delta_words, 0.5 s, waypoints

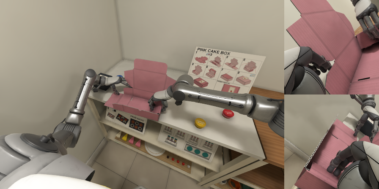R 96 529 432, 3 100 -2, -93 3 37, 44, tips 14 23 134, 25 82 135, 7 84 135, -11 82 131. L -128 527 604, 51 86 9, -83 52 -21, 98, tips 9 6 133, 24 -105 137, 6 -113 135, -11 -113 131. Base. Head 25 43. Camera 1434, 0 69 73, 100 0 0

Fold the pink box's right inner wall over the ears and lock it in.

R right 7 up 1 away 1 tipright 1 close 10t500506500i500493500m500496500r500498500 L right 4 down 9 tipright 2 open 1t500501500i500501500m500500501 B500500500 E499500
